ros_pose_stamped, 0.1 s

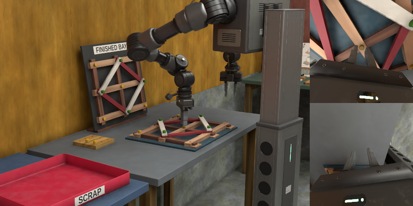R 300 -220 933, 0 0 -100, -91 -42 0, 33. L 288 175 855, 0 0 -100, 84 -54 0, 22. Base. Camera -1155 1900 1432, 67 -71 -21, -73 -69 0
right_pose: {position: {x: 0.3002, y: -0.2197, z: 0.9325}, orientation: {x: 0.843, y: -0.537, z: 0.000, w: 0.001}}
right_gripper: {position: 0.0333}
left_pose: {position: {x: 0.2884, y: 0.1753, z: 0.8548}, orientation: {x: -0.878, y: -0.478, z: 0.000, w: 0.000}}
left_gripper: {position: 0.0222}
base: {forward: 0.0000, left: 0.0000, turn_left: 0.000}

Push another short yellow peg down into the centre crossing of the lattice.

right_pose: {position: {x: 0.3002, y: -0.2196, z: 0.9325}, orientation: {x: 0.843, y: -0.537, z: 0.000, w: 0.000}}
left_pose: {position: {x: 0.2888, y: 0.1754, z: 0.8548}, orientation: {x: -0.878, y: -0.479, z: 0.000, w: 0.000}}
left_gripper: {position: 0.0002}
